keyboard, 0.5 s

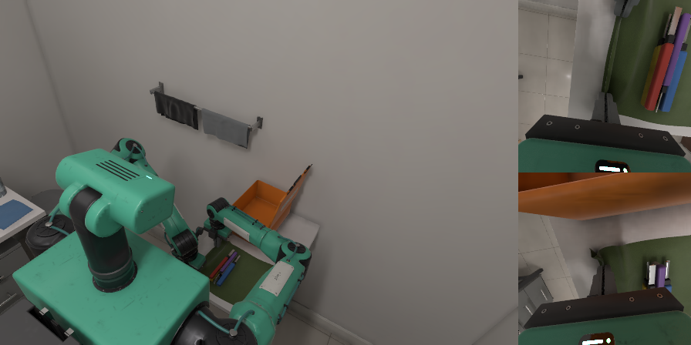R -71 1046 837, 0 100 0, 88 0 -48, 2. L -147 1045 706, 10 98 18, 87 0 -49, 3. Base. Camera 1063, 6 61 79, 99 -10 0

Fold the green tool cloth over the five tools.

R> d8 r27 s5 i1 j1 x2 L> d10 r27 s5 i1 q1 j2 x1
